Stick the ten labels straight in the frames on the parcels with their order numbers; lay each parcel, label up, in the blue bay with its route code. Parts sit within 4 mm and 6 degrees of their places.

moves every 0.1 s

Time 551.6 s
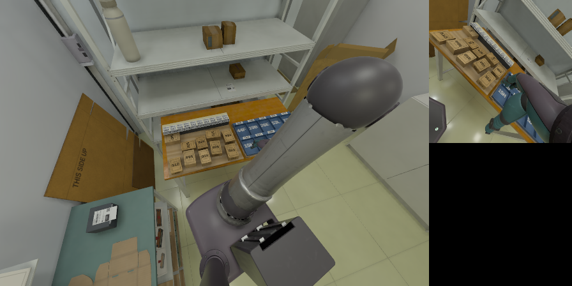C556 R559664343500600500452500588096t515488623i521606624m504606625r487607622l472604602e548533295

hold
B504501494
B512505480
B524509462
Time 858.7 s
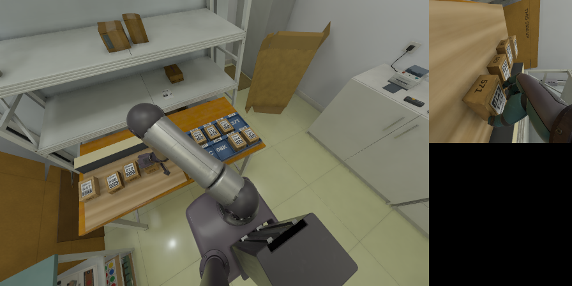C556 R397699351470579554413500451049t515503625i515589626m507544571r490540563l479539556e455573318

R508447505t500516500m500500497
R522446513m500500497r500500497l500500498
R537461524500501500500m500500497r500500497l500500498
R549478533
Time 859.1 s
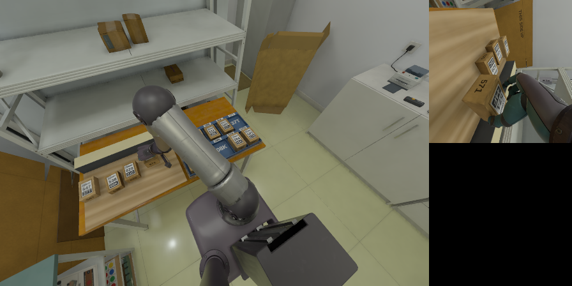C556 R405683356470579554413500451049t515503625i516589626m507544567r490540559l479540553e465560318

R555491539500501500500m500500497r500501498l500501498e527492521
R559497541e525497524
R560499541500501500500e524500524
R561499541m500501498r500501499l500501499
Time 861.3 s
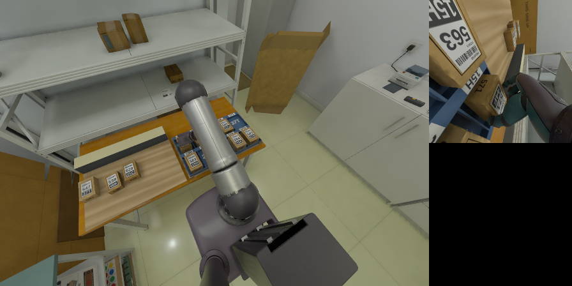C556 R448699387471579555412500453049t515503625i516589626m507545563r490542556l478542551e482574345

hold
hold
hold
R501500500498500499500t500512500i500488500r500501499
R501499500t500504500i500496500r500501500
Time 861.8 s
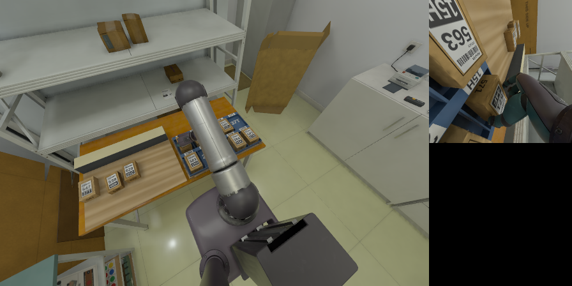C556 R448699387471579554412500453050t515502625i515589626m507545563r490543556l478542551e482574345

R501498500t500499500i500501500r500499500
R501493499501500500500t500497500i500503500r500499500
R499478498t500495500i500505500
R494464494501500501500t500492500i500509500m500499505r500500503l500500503
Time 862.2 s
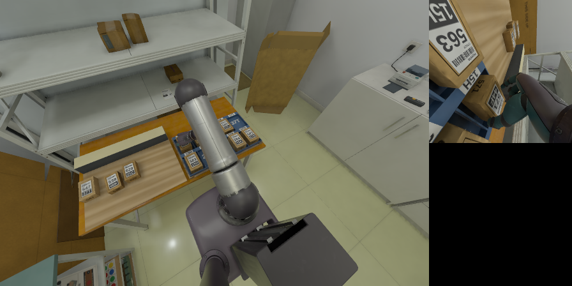C556 R447696387472579554412500453057t515498625i515594626m507545563r490542556l478542551e482572344

R478465485t500494500i500507500m500499506r500499504l500499503
R462477474m500500506r500499507l501498506
R449490466500499500500m500500506
R444496462m500500505r500500504l500500503
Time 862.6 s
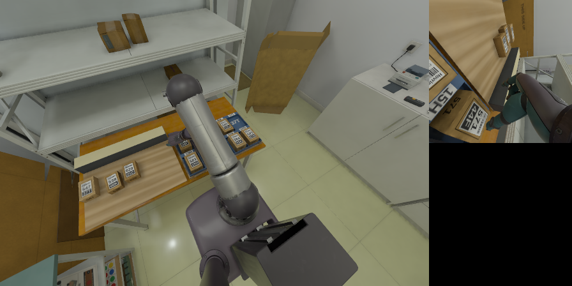C556 R437688380471579554412500453064t515493624i515600625m507544570r490540563l479540557e479564336

R444499461m500500504r500500502l500500502
R444499461r500500502
R444499462
R444499462l501500501e471502473
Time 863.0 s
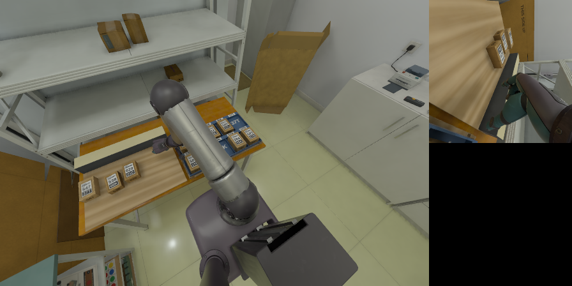C556 R416688366471579554412500453064t515493624i515600626m507544574r490541566l478539559e471563328

R444499461
R444499461500499501500
R444499462
R445499462
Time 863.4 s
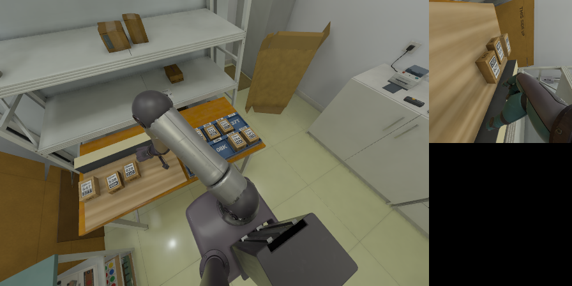C556 R396688353470579554412500452064t515493624i515600626m507544574r490541566l479540559e462564319

R445499462
R445499462
R448506464501499500500
R454513468
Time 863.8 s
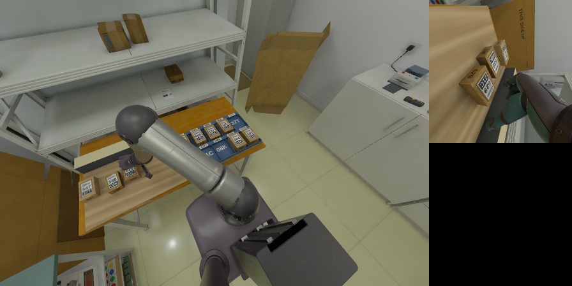C556 R378690341470579554413500451064t515493624i515600626m507544574r490541566l479540559e454568310

R470512478
R485507489
hold
hold
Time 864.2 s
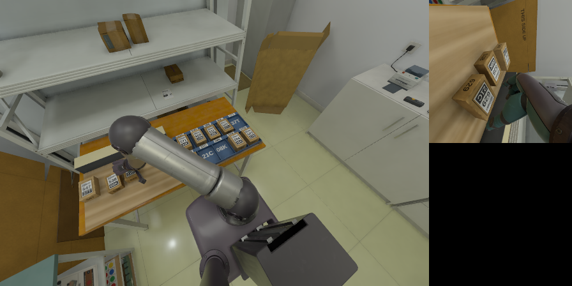C556 R372692337470579554413500451064t515493624i515600626m507544574r490541566l479540559e449572306

hold
R501513499
R501526499
R501531499
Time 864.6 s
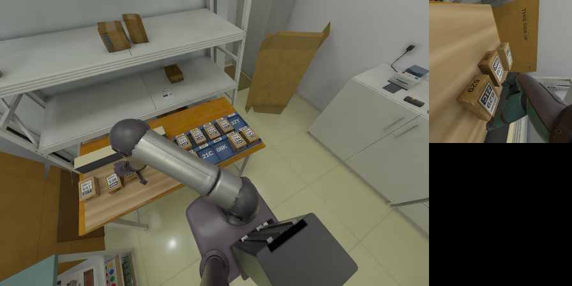C556 R372698337470579554413500451064t515493624i515600626m507544574r490541566l479540559e447575306

R501525500
R501514499
hold
R501501499
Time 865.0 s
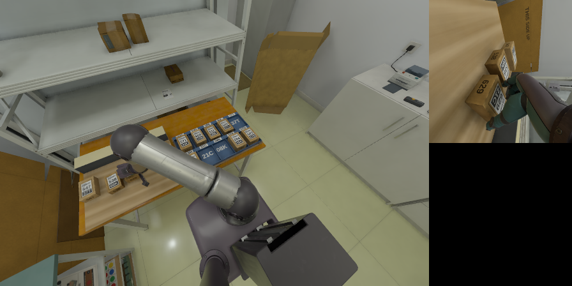C556 R372703337470579554413500451064t515493624i515600626m507544574r490541566l479540559e445581306

hold
hold
Rt500504500i500497500
hold
Rt500504500i500497500
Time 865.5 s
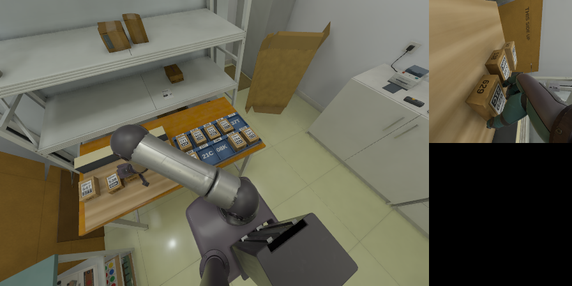C556 R372703337470579554413500451058t515497625i515597626m507544574r490541566l479540559e445581306

Rt500504500i500497500
Rt500504500i500496500
Rt500504500
Rt500499500i500497500
Ri500497500
Rt500501500i500501500
Rt500508501i500495501m500500499r500500499l500500499
Rt500515501i500488501m500500497r500500497l500500497
Rt501517500i501484500
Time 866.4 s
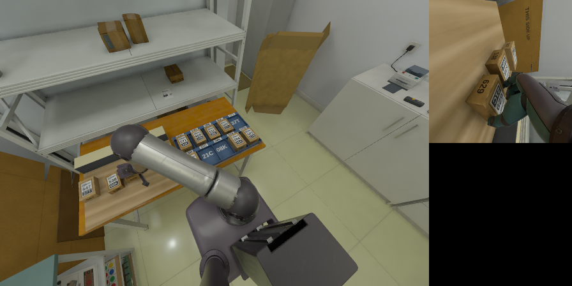C556 R372703337470579554413500451051t515501625i515591626m507544573r490541565l479540558e444581306

R501486500m500500497r500500497
R501464500t500516500m500500497r500500497l501501498
R509448502m500500497l501501498
R525446505t499515500m500500497r500500497l500501498
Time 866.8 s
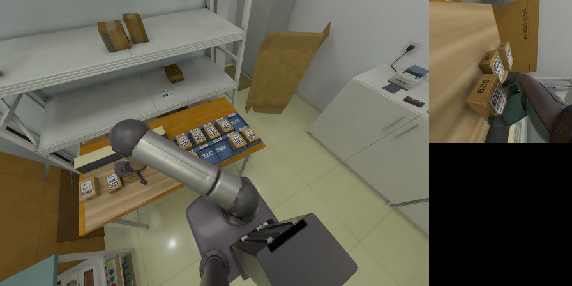C556 R373694337470579554413500451050t516502625i516591626m507544569r490541561l479540555e448574306

R543460509m500500497l500500498
R558478513m500500497r500501497l500500498
R566491515
R570497516m500500497r500501498l500501498
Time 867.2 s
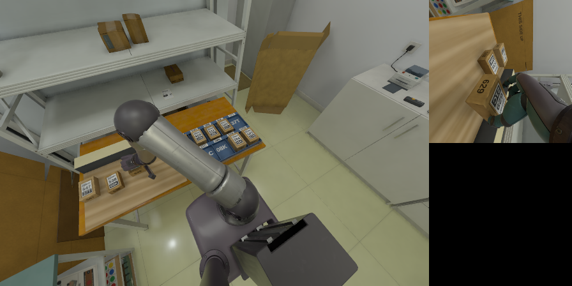C556 R389684341470578554413500451050t515502625i516591626m507544565r490541558l479541553e458562309

R571498516
R572499516e521489516
R572500516m500501499r500501499
R572500516
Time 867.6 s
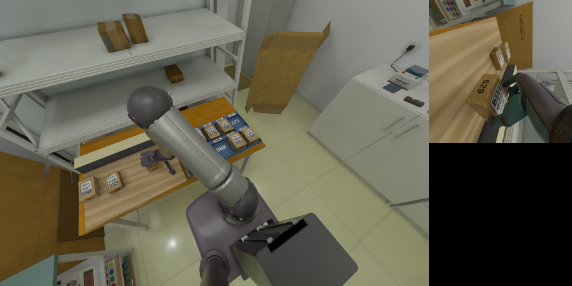C556 R412684347470578554413500451050t515502625i516591626m507544563r490542557l478542551e465557314

R572499516499501500500
R572499516
R571499516
R571500515
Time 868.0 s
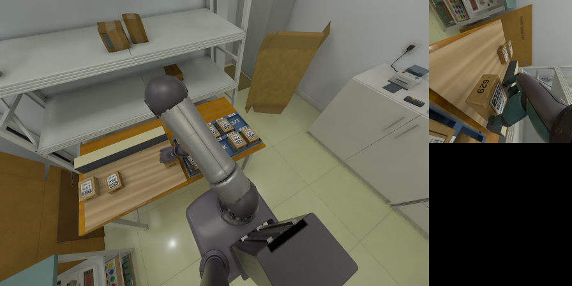C556 R436684352470579554412499452051t515502625i516591626m507545562r490542556l478542551e473556322

R571500516
R572500516
R572499516e526506526
R572499515
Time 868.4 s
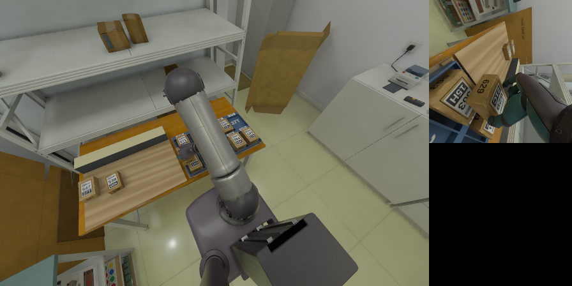C556 R456684357470579554412499452051t515502625i516591626m507545562r490542556l478542551e482557331

R572499515
R572500515
R564510514t501515500r499501499
R551527511
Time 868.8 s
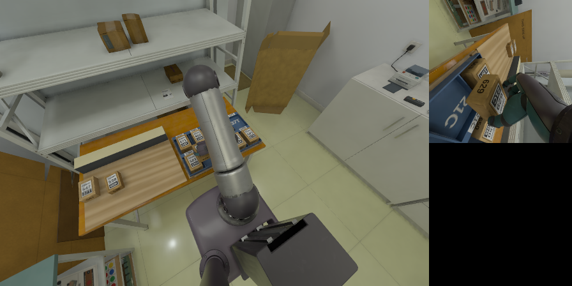C556 R483685363470579554412499452051t515502625i516591626m507545562r490542556l478542551e492560341

R533534507
R518525504
R507511501
hold
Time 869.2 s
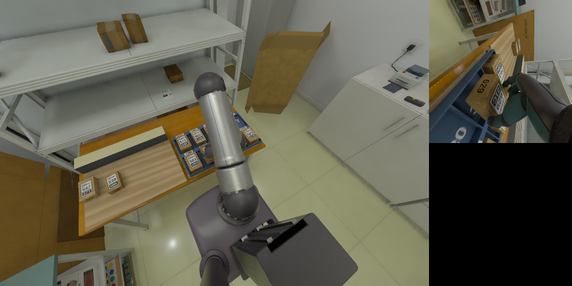C556 R491694365470579553412499452051t516502625i516591626m507545562r490543556l478542551e496570349

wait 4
R500499499
hold
hold
R500511499501500500500
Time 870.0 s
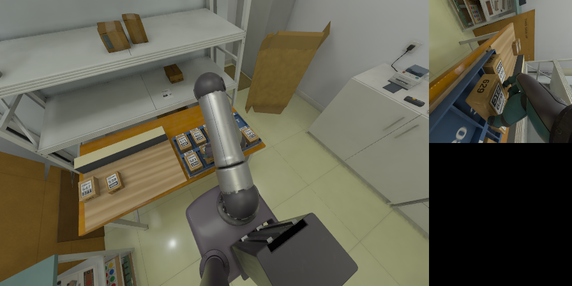C556 R491694365470579554412500452051t516502625i516591626m507545562r490543556l478542551e496570349

R500521499502500501500
R500525499
R501519499
R501510499
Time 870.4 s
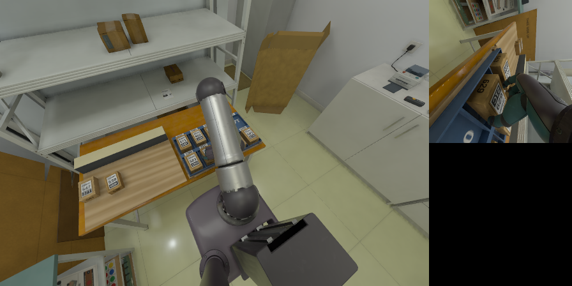C556 R491701365469578555412500452051t516502625i516591626m507545562r490543556l478542551e497577353

hold
hold
hold
hold
R500500500499500499500t500511501i500489501
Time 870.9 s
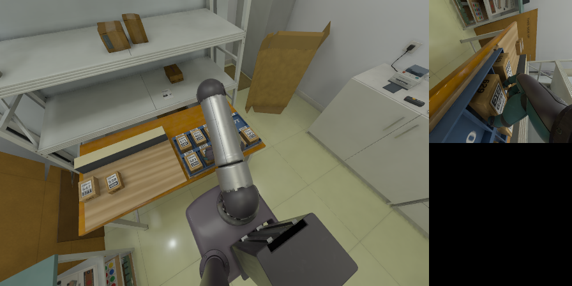C556 R491702365469578555412500452051t516502625i516591626m507545562r490543556l478542551e497578354

Rt500504500i500496500
R500498500t500499500i500501500
R500493499501500501500t500497500i500503500
R500477499t500495500i500505500
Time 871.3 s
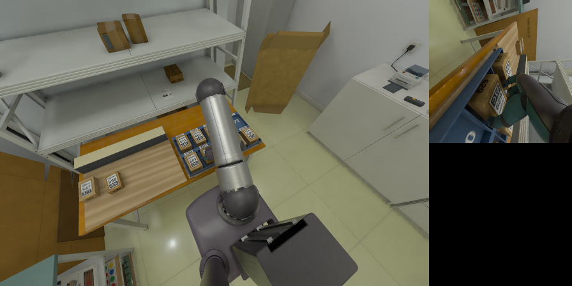C556 R491701365470578555412500452055t516499625i515594626m507545562r490543556l478542551e497578353

R496462497t500492500i500507500m500499505r500498504l500499502
R480460493t500494500m500498507r500499503l501498505e485460471
R462470486500499500500t500498500m500499508r500498507l500499504
R446483482m500500506r500500504
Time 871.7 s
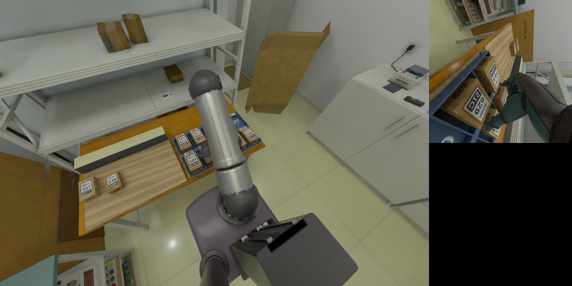C556 R483689363469578555413500451064t516493625i515600626m507543570r490541561l478540555e493566346

R439493479m500500505r500500504l500500502
R436497478500499500500r500500502
R436499478500498500500t499500500r500500502
R436499478r500500502l500500502
